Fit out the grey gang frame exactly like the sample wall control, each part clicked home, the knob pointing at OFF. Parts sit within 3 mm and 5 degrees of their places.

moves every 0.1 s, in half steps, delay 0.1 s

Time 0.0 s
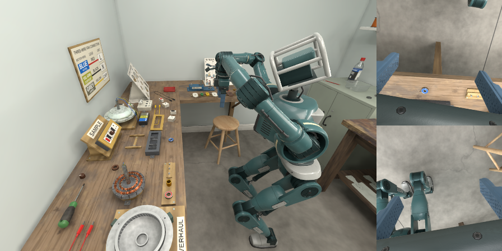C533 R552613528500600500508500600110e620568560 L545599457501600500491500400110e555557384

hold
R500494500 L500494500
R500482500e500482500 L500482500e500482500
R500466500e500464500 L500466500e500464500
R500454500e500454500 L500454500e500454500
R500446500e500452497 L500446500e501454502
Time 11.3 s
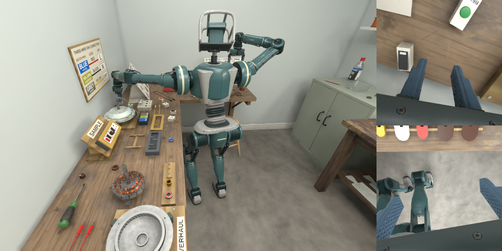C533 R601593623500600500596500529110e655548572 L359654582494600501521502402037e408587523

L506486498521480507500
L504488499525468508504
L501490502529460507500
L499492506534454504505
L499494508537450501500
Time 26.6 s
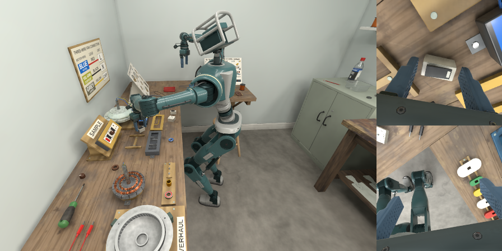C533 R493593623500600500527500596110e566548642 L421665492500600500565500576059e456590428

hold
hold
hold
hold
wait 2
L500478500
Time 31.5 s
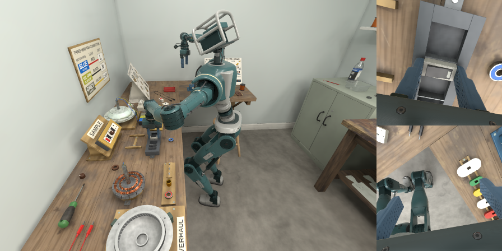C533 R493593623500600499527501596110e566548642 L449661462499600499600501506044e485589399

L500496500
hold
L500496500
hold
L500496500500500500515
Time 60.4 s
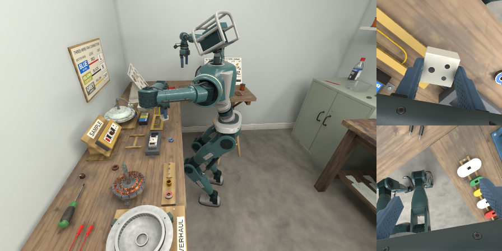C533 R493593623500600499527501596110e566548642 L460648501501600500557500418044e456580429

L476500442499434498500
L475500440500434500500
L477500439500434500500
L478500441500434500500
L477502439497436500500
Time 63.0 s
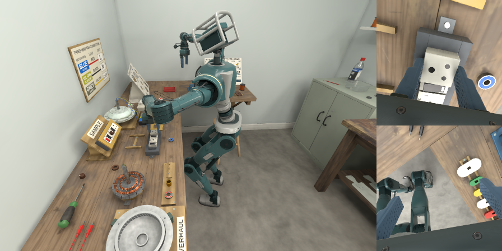C533 R493593623500600500527500596110e565548642 L448659471504600497600496506044e475586406

L500514500
L500520500
L500526500
L500530500
L500526500
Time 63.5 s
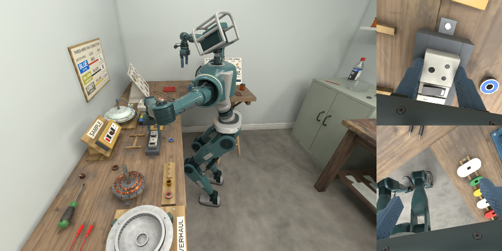C533 R493593623500600500527501596110e565548642 L448660471501600498600499506044e476587405

L500524500500500500500
hold
hold
L500510500
L500498500
L500494500
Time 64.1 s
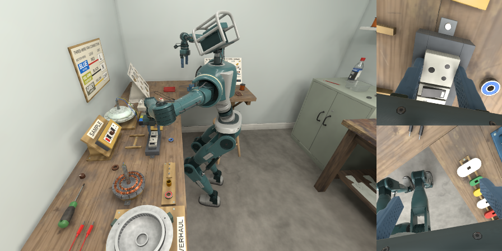C533 R493593623500600499527501596110e566548642 L448661471501600499600499506044e476588405

hold
hold
hold
R500500500500500500460 L498494501500500500515
R500500500500500500460
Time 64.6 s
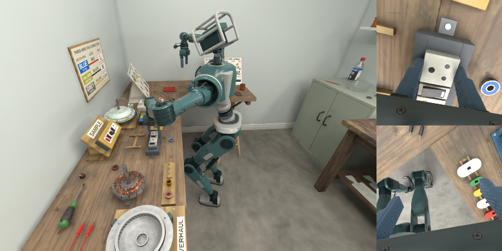C533 R493593623500600500527500596110e565548642 L448661471501600499600499506044e476588405

R500502500500500500460 L500496500
R500502500500500500460
hold
hold
hold
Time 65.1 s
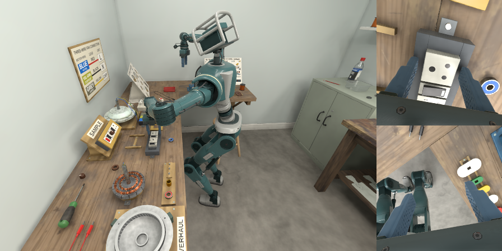C533 R493593623500600500527500596067e565548642 L448661471501600499600499506059e476587405

hold
L500498500
L500484500
L500466500
L501450502
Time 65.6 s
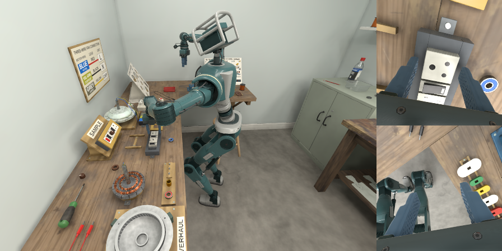C533 R493593623500600500527500596059e565548642 L448658471501600499600499506059e477587404

L500440500
L500446500
L500456500
L500476500
hold
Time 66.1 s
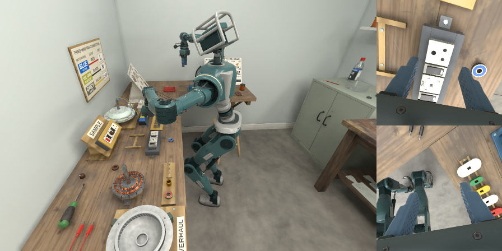C533 R493593623500600500527500596059e565548642 L448645471501600499600499506059e478584403

L500500500
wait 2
R501500502500502500500
R501502507498506501500
R501504514497514503500
R503506523494520505500e515514506
R504510530492526506500e523518507
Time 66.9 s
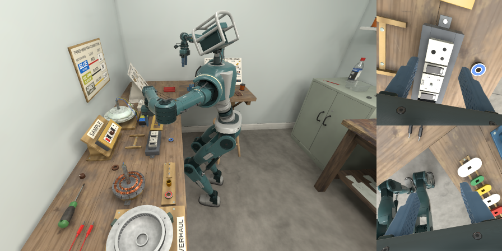C533 R493593624499600499530501595059e566549642 L448645471501600499600499506059e478584403

R505514535491534505500
R504518540489540506500
R504524543487544506500e525544516
R504532546484548505500e524546514
R502540544480552503500e521550514
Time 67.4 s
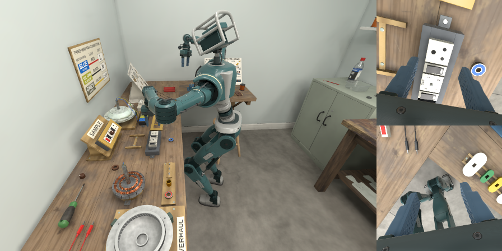C533 R494598634492599490560513579059e572558646 L448645471501600499600499506059e478584403

R497548541477554503500e518562516
R494556538476556499500e509570518
R488566530473556496500e501572517
R481572521472554494500e494574515
R472578510472552491500e484576515
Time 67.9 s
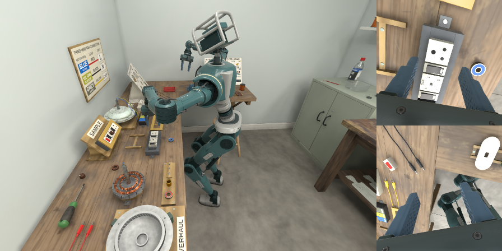C533 R493611645483595475590525536059e576574650 L448645471501600499600499506059e478584403

R463580499473548486500e470576511
R456582487473546483500e459572513
R446584474475542482500e448564509
R439578462480538478500e440556505
R434572453483534475500e432550501
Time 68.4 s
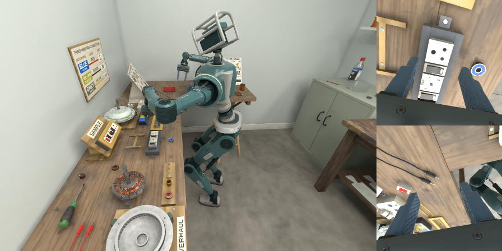C533 R483633643481590460598516488059e567594653 L448645471501600499600499506059e478584403

R433566446488532476500e423540497
R432560441494528474500e423532493
R433552439500526474500e416518491
R435544442506524475500e416506488
R441534445511522478500e416494485
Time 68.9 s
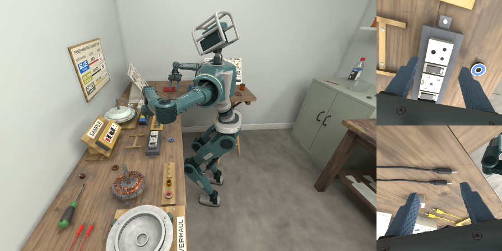C533 R465650628490589456591491460059e546604652 L448645471501600499600499506059e478584403

R444528450515520480500e421490481
R448522457519520482500e424482479
R452516466522520485500e431474478
R456510474524518491500e438472478
R459504481523516494500e443470477
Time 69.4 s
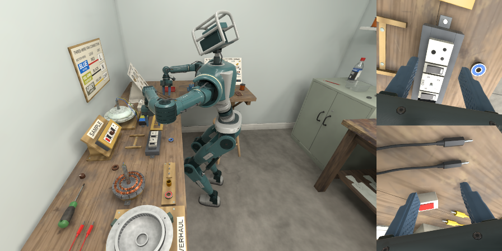C533 R451658615500596470579482442059e525600647 L448645471501600499600499506059e478584403

R464500488523516494500e454468478
R468498495523514497500e460468479
R472494500520512499500e467472481
R477494500518510501500e471474483
R481494502516510500500e479478486 Le500498500
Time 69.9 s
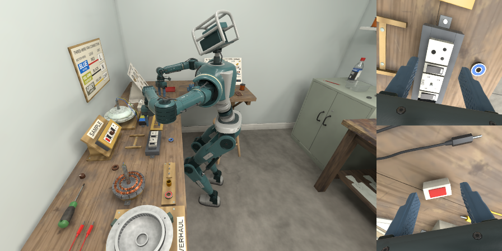C533 R441658613501600491570493429059e512592641 L448645471501600499600499506059e478584403

R487494503511508501500e484482490
R491496502507504502500
R496498501
hold
hold
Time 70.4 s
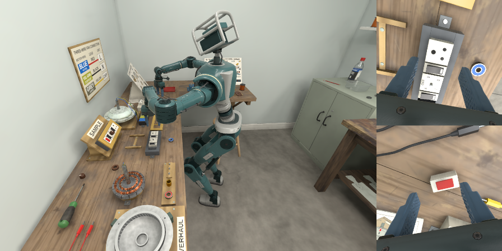C533 R438656613500600500566500425059e508589638 L448645471501600499600499506059e478584403

hold
R503514495
R507526492500498500500
R507536492
R505536496
R503530497
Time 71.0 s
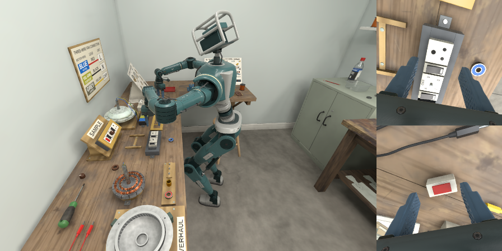C533 R439661612500600500567500426059e508591638 L448645471501600499600499506059e478584403

R502522499
hold
R500504500
hold
R500500500502500499474
hold
